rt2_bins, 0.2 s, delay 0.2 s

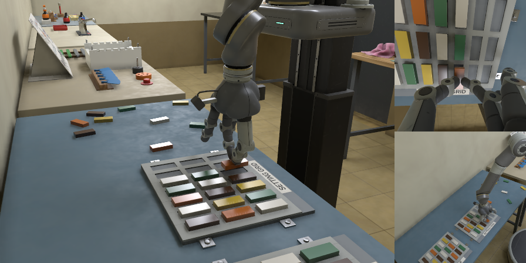R 455 312 58, -5 -8 -100, -12 -99 8, 1, tips 0 -13 176, 30 102 174, 0 11 178, -30 97 176. Base. Camera 900 965 419, -44 -82 -37, -88 47 0

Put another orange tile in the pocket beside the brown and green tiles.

0 129 128 122 128 128 128 255 128 128 128 128 128 128 128 128 128 128 128 128 128 128 128
